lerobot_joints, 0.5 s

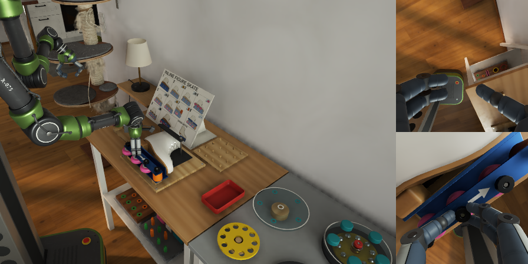R joints -28 11 71 32 -64 116, 476 44 105, -2 -7 -100, -14 -99 7, 17, tips 0 -18 145, 12 15 146, -12 16 146. L joints 82 2 106 41 -101 104, 204 601 249, 0 0 -100, 100 -7 0, 38, tips 0 28 129, 12 -27 131, -12 -27 130. Torso joints 837. Base. Camera 406 -1079 960, 25 79 -56, 96 -28 3
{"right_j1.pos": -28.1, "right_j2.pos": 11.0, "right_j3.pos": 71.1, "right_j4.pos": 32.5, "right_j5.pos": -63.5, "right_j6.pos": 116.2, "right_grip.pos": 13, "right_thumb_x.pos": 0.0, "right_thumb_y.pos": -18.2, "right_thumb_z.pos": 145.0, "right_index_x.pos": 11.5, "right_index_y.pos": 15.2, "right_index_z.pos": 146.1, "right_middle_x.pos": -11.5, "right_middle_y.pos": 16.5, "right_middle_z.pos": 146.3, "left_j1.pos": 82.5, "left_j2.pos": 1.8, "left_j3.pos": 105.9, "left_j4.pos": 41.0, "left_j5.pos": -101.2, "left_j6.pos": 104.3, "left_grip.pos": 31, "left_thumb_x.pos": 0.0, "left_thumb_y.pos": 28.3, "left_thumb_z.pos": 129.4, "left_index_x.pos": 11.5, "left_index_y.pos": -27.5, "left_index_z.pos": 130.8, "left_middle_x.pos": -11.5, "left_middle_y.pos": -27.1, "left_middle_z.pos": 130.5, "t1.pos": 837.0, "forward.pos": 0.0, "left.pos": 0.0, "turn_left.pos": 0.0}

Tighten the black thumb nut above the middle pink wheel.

{"right_j1.pos": -32.4, "right_j2.pos": 6.8, "right_j3.pos": 76.3, "right_j4.pos": 8.0, "right_j5.pos": -46.9, "right_j6.pos": 167.1, "right_grip.pos": 2, "right_thumb_x.pos": 0.0, "right_thumb_y.pos": -9.1, "right_thumb_z.pos": 141.9, "right_index_x.pos": 11.5, "right_index_y.pos": 9.8, "right_index_z.pos": 144.1, "right_middle_x.pos": -11.5, "right_middle_y.pos": 10.5, "right_middle_z.pos": 144.2, "left_j1.pos": 82.5, "left_j2.pos": 1.8, "left_j3.pos": 105.8, "left_j4.pos": 41.1, "left_j5.pos": -101.2, "left_j6.pos": 104.3, "left_grip.pos": 31, "left_thumb_x.pos": 0.0, "left_thumb_y.pos": 27.6, "left_thumb_z.pos": 129.1, "left_index_x.pos": 11.5, "left_index_y.pos": -27.0, "left_index_z.pos": 130.7, "left_middle_x.pos": -11.5, "left_middle_y.pos": -27.2, "left_middle_z.pos": 130.4, "t1.pos": 837.1, "forward.pos": 0.0, "left.pos": 0.0, "turn_left.pos": 0.0}
